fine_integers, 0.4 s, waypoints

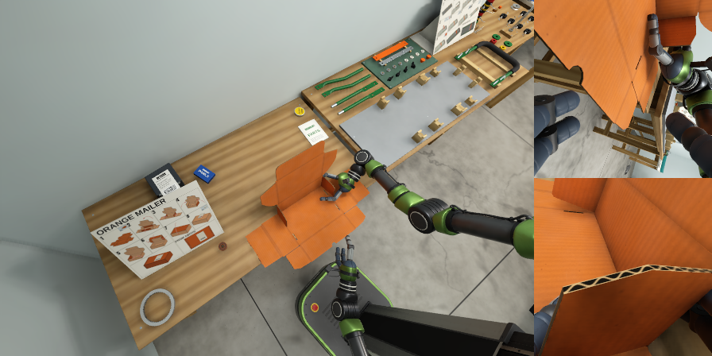R 576 -174 848, 49 80 -33, 86 -40 31, 70, tips 0 -43 146, 12 44 147, -12 43 146. L 343 -51 872, 56 -72 -41, 24 -33 91, 69, tips 0 44 145, 12 -43 147, -12 -43 147. Base. Camera 480 323 1885, 27 -31 -91, -69 -73 5
57591,-17426,84752,-17852,-14322,-15226,6951,0,-4345,14560,1152,4351,14721,-1151,4283,14639,34280,-5067,87242,19164,6439,4338,6947,0,4379,14521,1151,-4290,14682,-1152,-4266,14682,0,0,0

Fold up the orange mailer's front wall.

57289,-17135,83081,-18061,-14801,-15287,8548,0,-6087,14458,1152,3977,14699,-1151,4300,14632,38293,-7328,87035,18991,6918,4436,6906,0,4427,14563,1151,-4289,14672,-1151,-4207,14681,-4,21,4
